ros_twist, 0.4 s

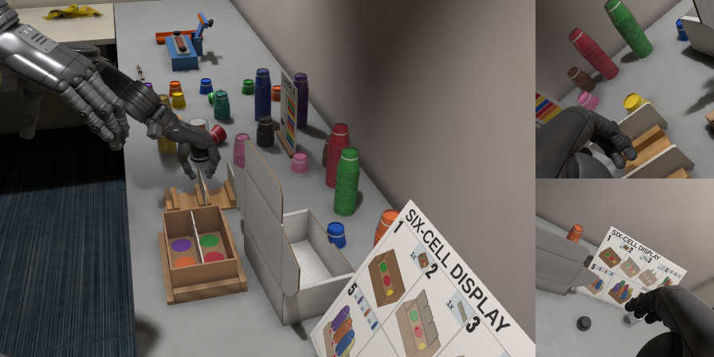R 464 -184 439, 0 0 -100, 100 0 0, 96, tips 15 -12 123, 21 106 124, 4 106 125, -13 107 122, -28 104 102. L 529 292 86, 7 1 -100, -95 -30 -7, 21, tips 15 -28 124, 24 -64 125, 6 -64 126, -10 -40 66, -22 -38 59. Base. Camera 729 -765 745, -3 84 -54, 100 4 0

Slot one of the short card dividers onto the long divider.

right_twist: {linear: {x: 0.000, y: 0.000, z: 0.000}, angular: {x: 0.00, y: 0.00, z: 0.00}}
right_gripper: {position: 0.096}
right_thumb: {thumb_x: 0.000, thumb_y: 0.000, thumb_z: 0.000}
right_index: {index_x: 0.000, index_y: 0.000, index_z: 0.000}
right_middle: {middle_x: 0.000, middle_y: 0.000, middle_z: 0.000}
right_ring: {ring_x: 0.000, ring_y: 0.000, ring_z: 0.000}
right_little: {little_x: 0.000, little_y: 0.000, little_z: 0.000}
left_twist: {linear: {x: 0.000, y: 0.002, z: -0.027}, angular: {x: 0.00, y: 0.00, z: 0.00}}
left_gripper: {position: 0.008}
left_thumb: {thumb_x: 0.000, thumb_y: -0.011, thumb_z: 0.000}
left_index: {index_x: 0.000, index_y: 0.016, index_z: 0.000}
left_middle: {middle_x: 0.000, middle_y: 0.016, middle_z: 0.000}
left_ring: {ring_x: 0.000, ring_y: 0.000, ring_z: 0.000}
left_little: {little_x: 0.000, little_y: 0.000, little_z: 0.000}
cmd_vel: {linear: {x: 0.000, y: 0.000}, angular: {z: 0.000}}
